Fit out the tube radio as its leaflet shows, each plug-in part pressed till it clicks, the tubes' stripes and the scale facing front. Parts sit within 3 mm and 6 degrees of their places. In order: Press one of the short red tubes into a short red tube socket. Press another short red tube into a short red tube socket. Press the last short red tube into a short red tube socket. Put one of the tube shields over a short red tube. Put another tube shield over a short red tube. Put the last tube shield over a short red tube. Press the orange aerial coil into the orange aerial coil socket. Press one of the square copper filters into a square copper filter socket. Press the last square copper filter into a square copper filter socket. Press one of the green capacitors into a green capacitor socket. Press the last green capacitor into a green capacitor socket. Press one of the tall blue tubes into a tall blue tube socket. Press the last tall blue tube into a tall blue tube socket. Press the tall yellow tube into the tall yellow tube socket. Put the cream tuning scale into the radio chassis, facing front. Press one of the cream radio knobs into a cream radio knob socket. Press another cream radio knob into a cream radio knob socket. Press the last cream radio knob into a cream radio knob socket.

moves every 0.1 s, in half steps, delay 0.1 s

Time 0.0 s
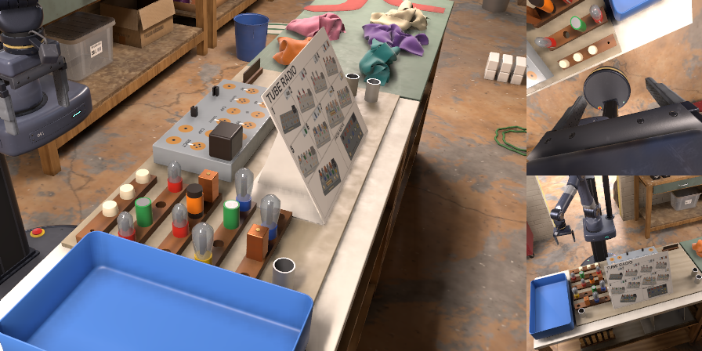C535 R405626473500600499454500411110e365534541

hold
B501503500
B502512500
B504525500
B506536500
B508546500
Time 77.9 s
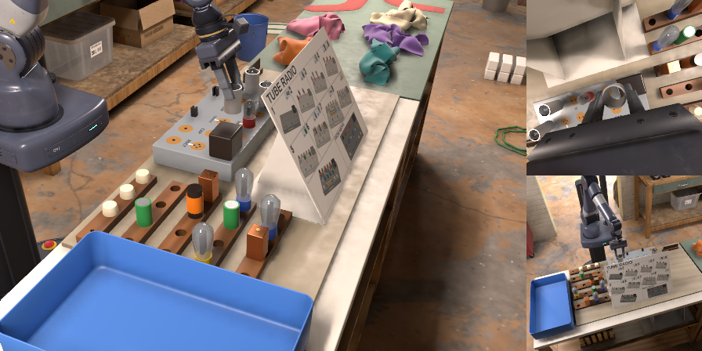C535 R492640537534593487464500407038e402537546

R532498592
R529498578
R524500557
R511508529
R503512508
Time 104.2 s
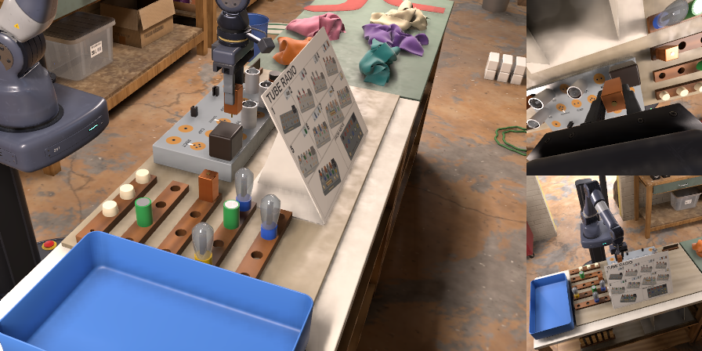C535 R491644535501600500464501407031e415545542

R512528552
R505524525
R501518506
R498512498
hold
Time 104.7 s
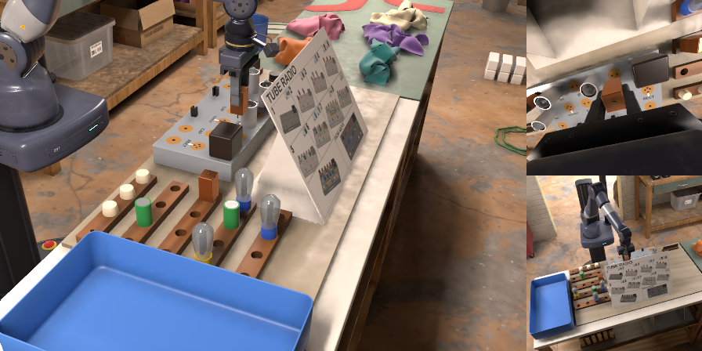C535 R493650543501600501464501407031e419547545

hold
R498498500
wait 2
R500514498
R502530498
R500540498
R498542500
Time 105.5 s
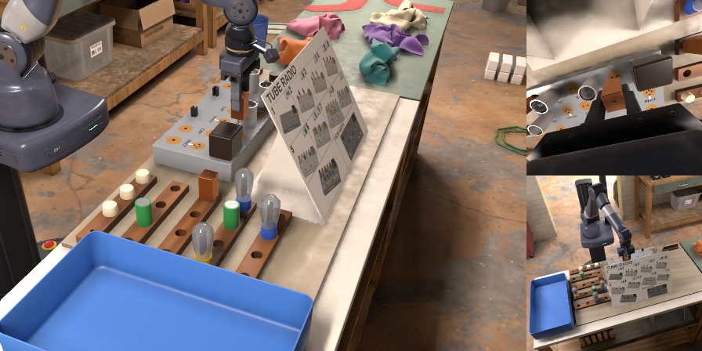C535 R493656543501600501464501407031e422549545

R498534500
R498524500
R496520500
R496520500
R498512500
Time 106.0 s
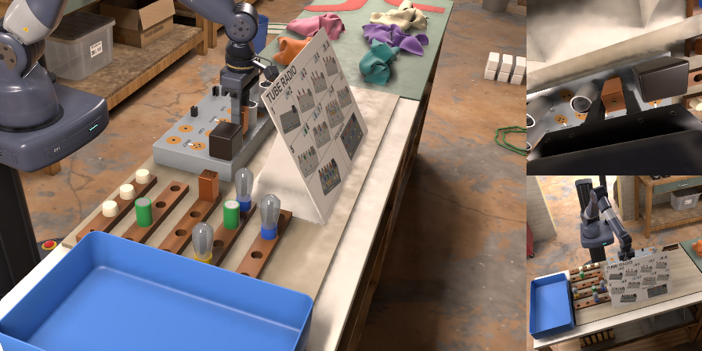C535 R493663543501600501464501407031e426552545

R498506500500500500500
hold
hold
R498510500
R498518500
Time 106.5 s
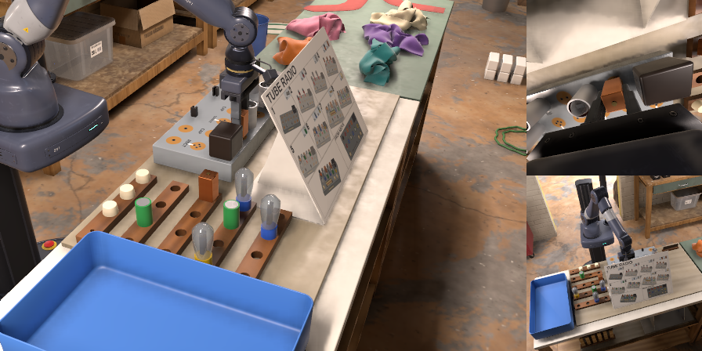C535 R493665543501600500464501407031e426552545

R498522500
R498526500
hold
hold
R498508502
R498498502
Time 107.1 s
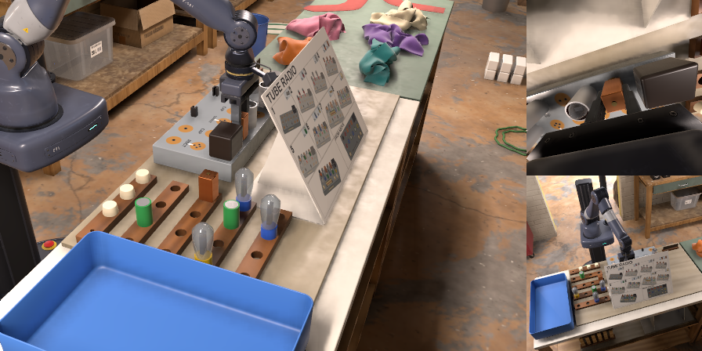C535 R493666543501600500464501407031e427553545

R498496502
hold
hold
R498496500500500500510
hold
hold
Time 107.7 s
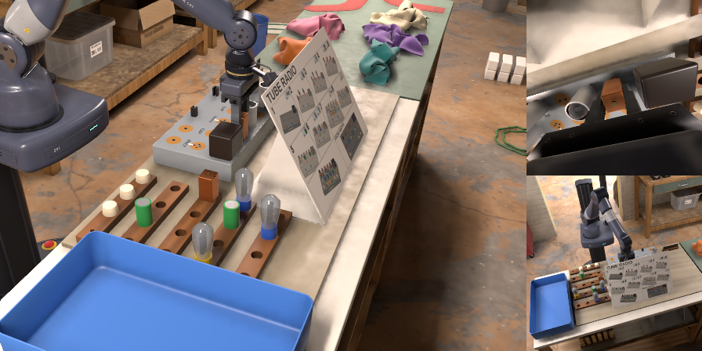C535 R493666543501600500464500407037e427553545

hold
R498498500
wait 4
R498498498
hold
hold
hold
R496470498
R495440493
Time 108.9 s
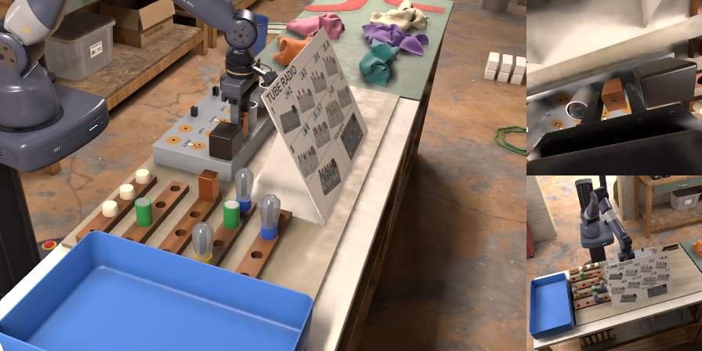C535 R493663542501600500464500407041e425552545

R492414479
R486408464
R479424439
R473450418
R469482404
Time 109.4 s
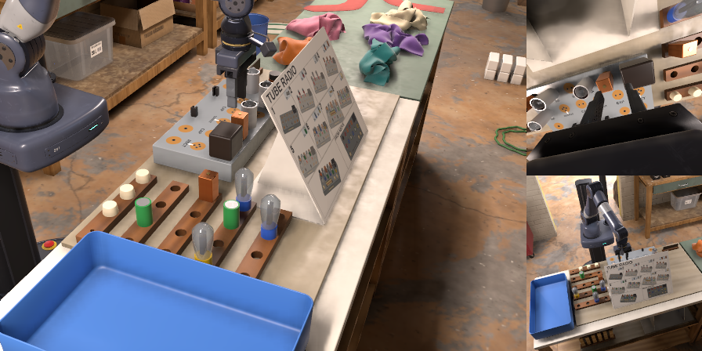C535 R489643530501600500464501407041e414544540

R465510399
R465528399
R467536402
R469544406
R472550412
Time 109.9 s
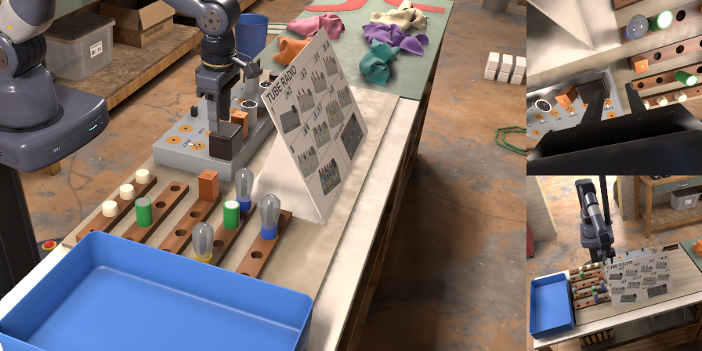C535 R482649505501600500464501407041e414545528

R479550435
R486546462
R494536483
R496524496
R498512502500500500500
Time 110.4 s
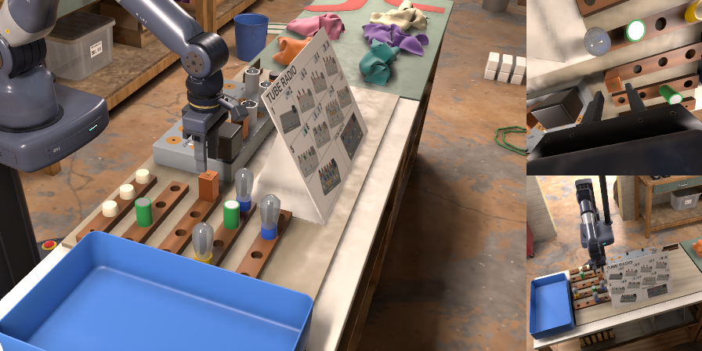C535 R478662492501600500464500407041e418550522

hold
R500500500
hold
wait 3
R498518500
R500536500
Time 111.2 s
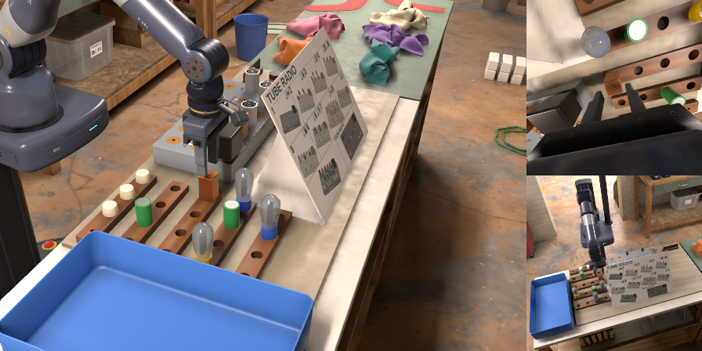C535 R478663492501600500464500407041e419551521

R500544500
R500544500
R498534500
R498522502
R498510502
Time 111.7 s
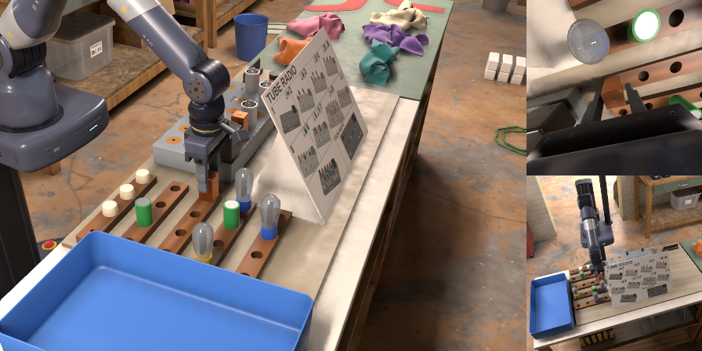C535 R478674492501600500464500407041e424556519

R498502500
hold
R498498500500500500460
hold
hold
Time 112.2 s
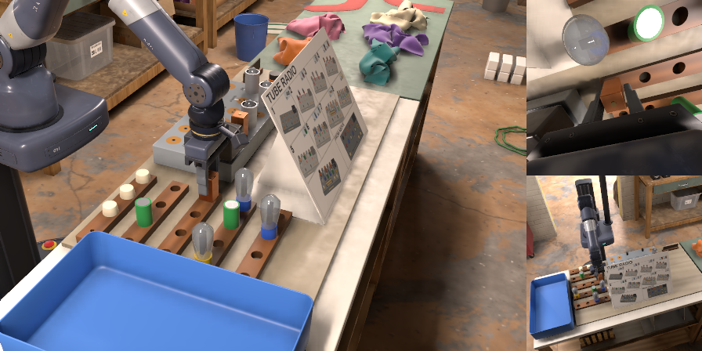C535 R478675493501600500464500407032e424556519

hold
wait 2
R498480500
R500460500
R500438504
R501422510
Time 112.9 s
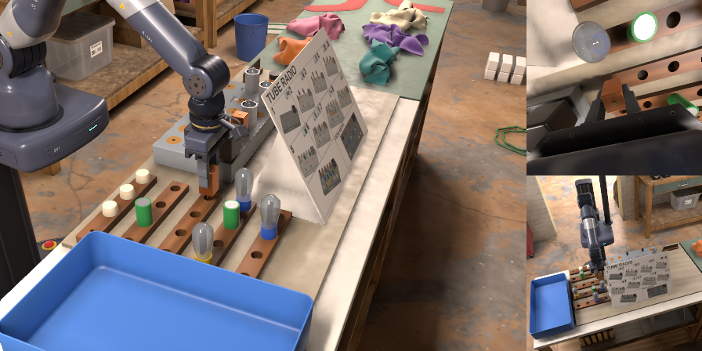C535 R479667493501600500464500407031e420552521

R505412523
R510414537
R516422554
R519434567
R523450577
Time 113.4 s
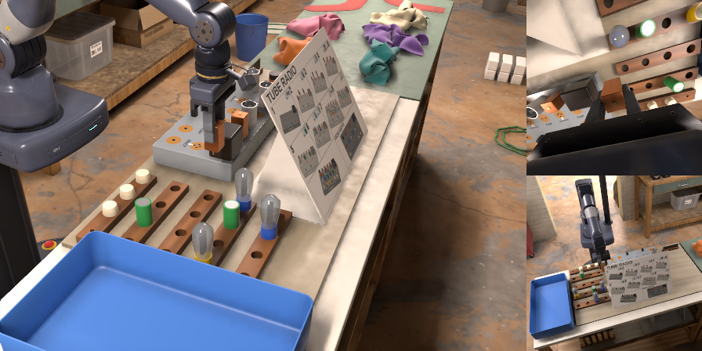C535 R483644507501600500464500407031e412544530

R527464584
R528476590
R528484592
R528490592
R530494592
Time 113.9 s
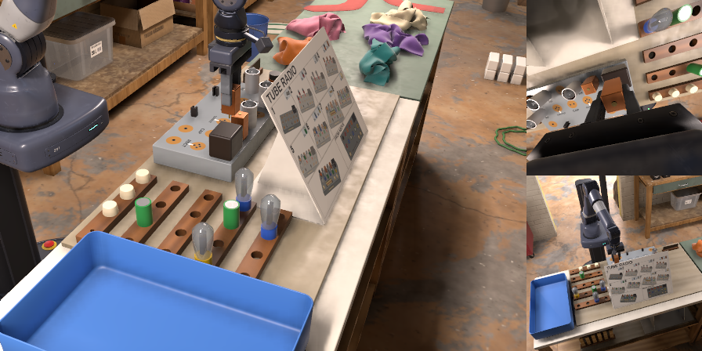C535 R490640530501600500464500407031e414544540

R530496592
R528498592
R530500592
R530504590500500498500
R528514590
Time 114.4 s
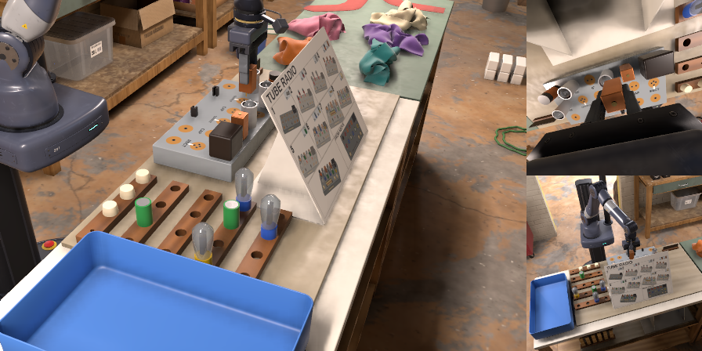C535 R500640558501600500464500407031e420548550

R526522586
R519532563
R512538538
R504532517
R500522504
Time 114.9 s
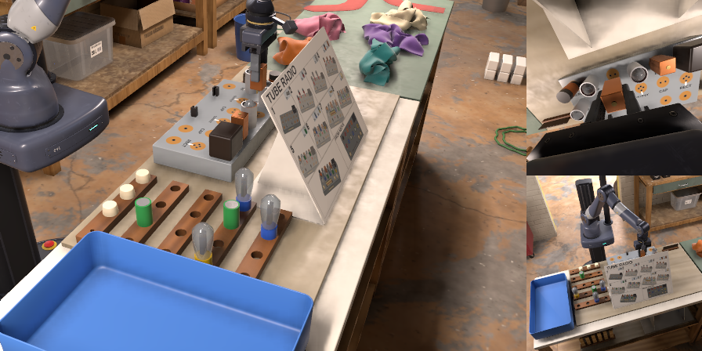C535 R504649571501600500464501407031e427554557

R496512498
R496504498
hold
hold
R498514500
R500530500
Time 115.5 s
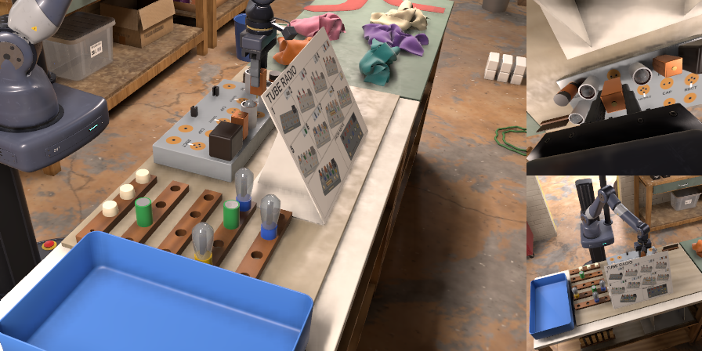C535 R504651570501600500464501407031e428555557

R498540500
R498544498
R498534498
R498524498
R498520500
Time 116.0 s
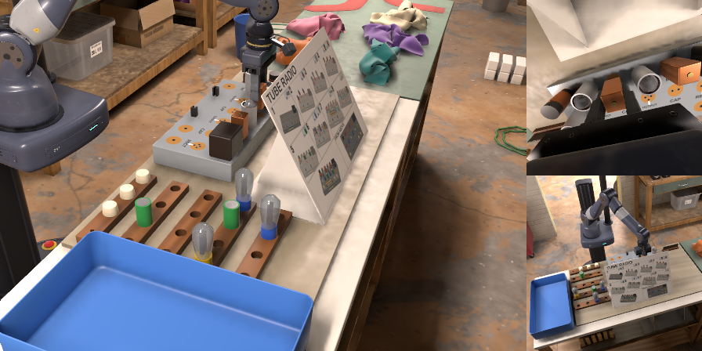C535 R504662570501600500464501407031e431558558

R498520500
R496512500
hold
hold
hold
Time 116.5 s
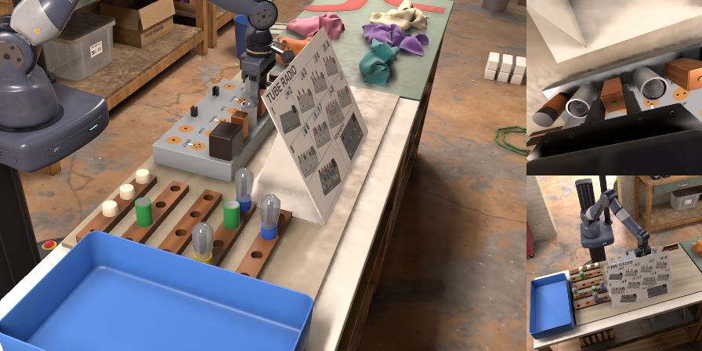C535 R504665571502600501464501407031e432559558

R496510498
R496518498
R498524498
R498526498
R496520500
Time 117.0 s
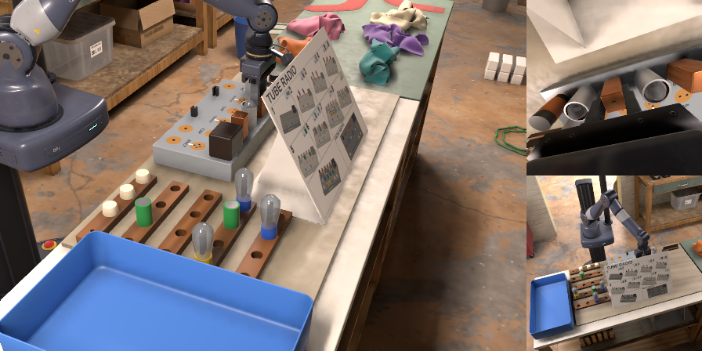C535 R504666571501600500464501407032e433560558

R496518498
R496508498
R496498498
R496496498
hold
hold
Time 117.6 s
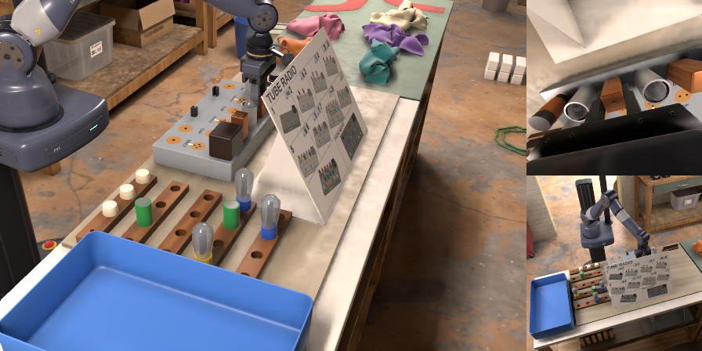C535 R504666571501600500464501407031e433560558

R496496500500500500510
hold
hold
hold
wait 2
R496470496
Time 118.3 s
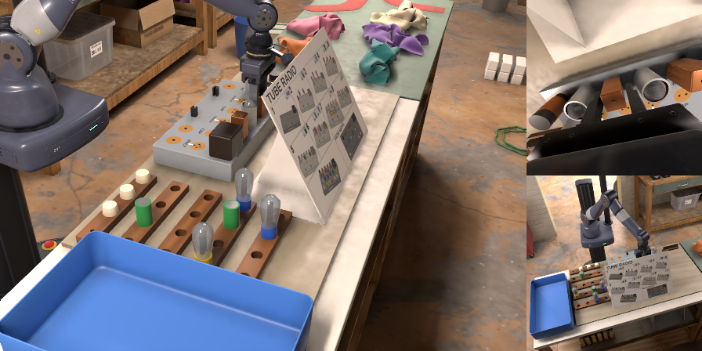C535 R503666571501600500464501407041e433560558

R495438493
R490416483500500500500
R483410472
R475414455
R469428438
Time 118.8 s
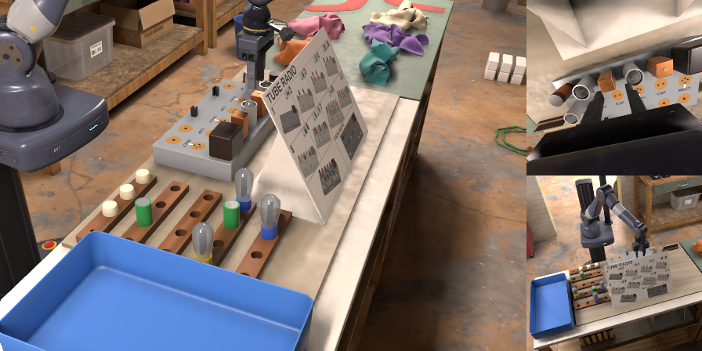C535 R500643563501600500464501407041e423550554

R462448423
R462464413
R462476407
R467480404
R471482402
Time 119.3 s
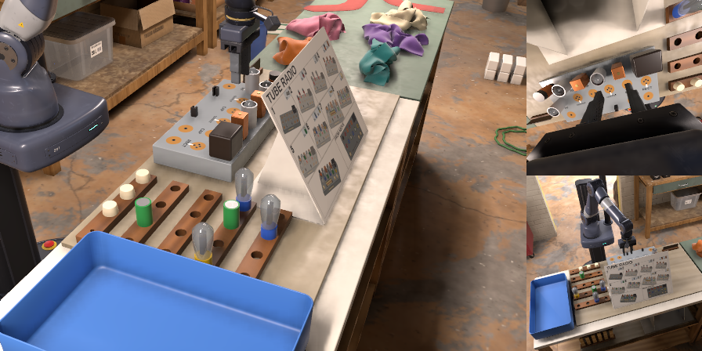C535 R491635538501600501464501407041e412543544

R475482401
R479482401
R483482399
R488482398
R492482398
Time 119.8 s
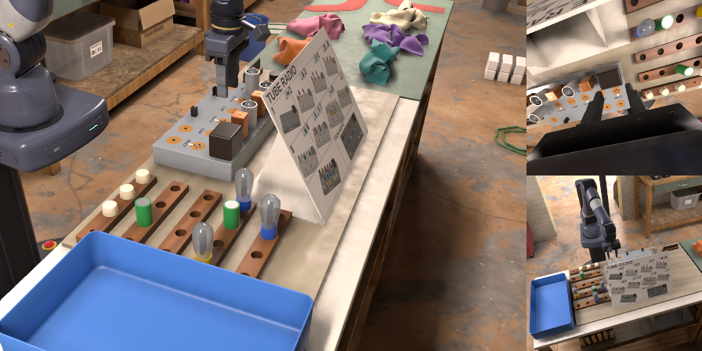C535 R487631513501600500464501407041e409542534

R497482399
R501482400
R507488400
R509500402
R512528413500500500500
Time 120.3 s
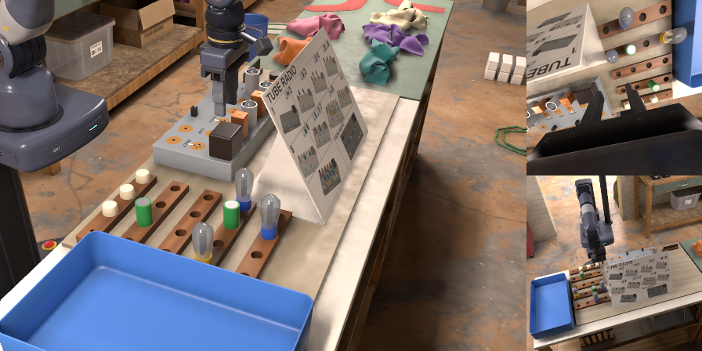C535 R489629483501600500464501407041e414547523

R513556425
R510578447
R506592462
R503598478
R502598486
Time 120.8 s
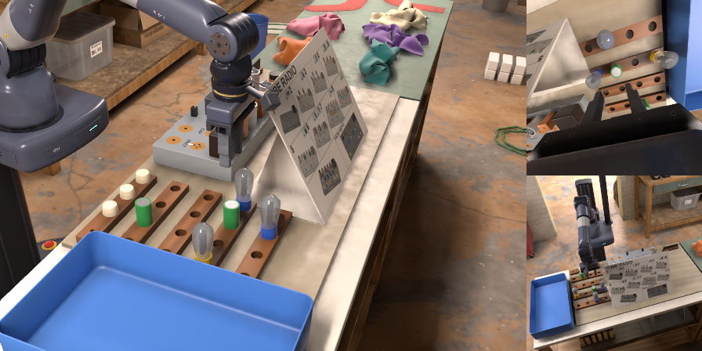C535 R491650472501600501464501407041e423558512

R501580494
R498562498
R498540500
R498524500
R498512500
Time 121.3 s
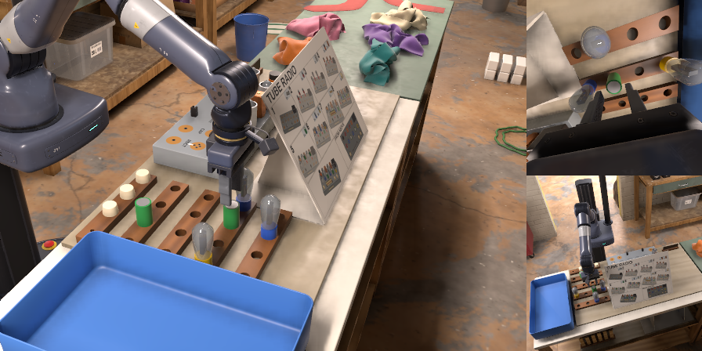C535 R491665471501600500464501407041e428564509

R498504500
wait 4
R498498502
hold
hold
R498498502
hold
hold
R498528500
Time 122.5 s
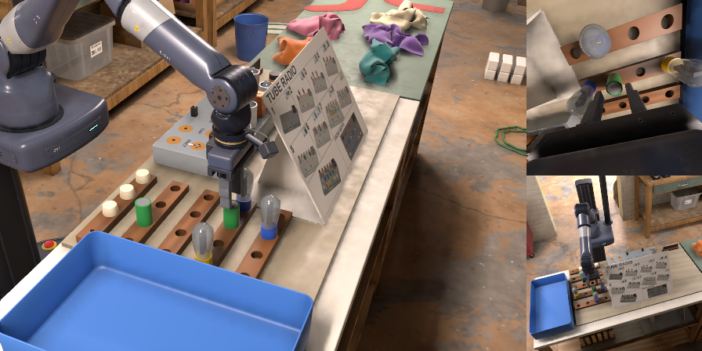C535 R491666471501600500464501407041e428564509

R498556500
R498550502
R498528502
hold
R498502500
